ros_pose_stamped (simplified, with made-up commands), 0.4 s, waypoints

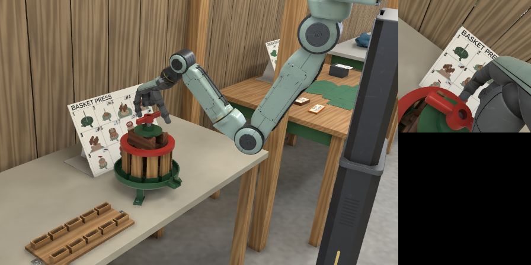R 628 18 294, 1 0 -100, 97 -22 1, 81, tips 9 -26 141, 27 93 150, 8 54 76, -14 51 68. Base. Camera -120 1359 930, 34 -84 -41, -91 -41 8
pose: {position: {x: 0.6280, y: 0.0175, z: 0.2938}, orientation: {x: 0.782, y: 0.623, z: 0.004, w: 0.002}}
gripper: {position: 0.0806}
thumb: {thumb_x: 0.0086, thumb_y: -0.0262, thumb_z: 0.1409}
index: {index_x: 0.0267, index_y: 0.0925, index_z: 0.1503}
middle: {middle_x: 0.0084, middle_y: 0.0543, middle_z: 0.0759}
ring: {ring_x: -0.0137, ring_y: 0.0514, ring_z: 0.0677}
base: {forward: 0.0000, left: 0.0000, turn_left: 0.000}

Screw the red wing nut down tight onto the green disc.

pose: {position: {x: 0.5941, y: -0.0210, z: 0.2935}, orientation: {x: 0.783, y: 0.622, z: 0.004, w: 0.001}}
gripper: {position: 0.0813}
thumb: {thumb_x: 0.0081, thumb_y: -0.0302, thumb_z: 0.1392}
index: {index_x: 0.0264, index_y: 0.0923, index_z: 0.1504}
middle: {middle_x: 0.0084, middle_y: 0.0535, middle_z: 0.0765}
ring: {ring_x: -0.0136, ring_y: 0.0506, ring_z: 0.0682}
base: {forward: -0.0001, left: 0.0000, turn_left: 0.000}
